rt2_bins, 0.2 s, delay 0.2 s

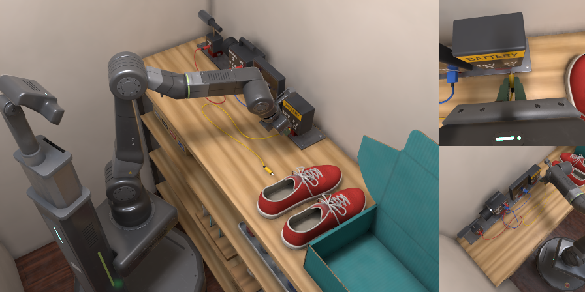R 457 -383 67, 47 -19 -86, -39 -92 -1, 10. Camera -485 -848 1110, 54 42 -73, 59 -81 -3

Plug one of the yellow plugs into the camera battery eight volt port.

0 137 124 128 128 128 128 255
